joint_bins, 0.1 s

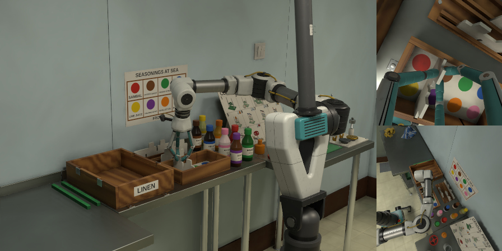R joints 105 13 -91 84 -99 92 -21, 600 54 890, 24 -11 -96, 1 -99 11, 10, tips 0 -6 199, 12 7 200, -11 8 200. Torso joints 247. Base. Camera -880 1228 1555, 74 -61 -27, -64 -77 1

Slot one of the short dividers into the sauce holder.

128 128 128 128 128 128 128 0 128 128 128 128 128 128 128 128 128 128 128 128 128
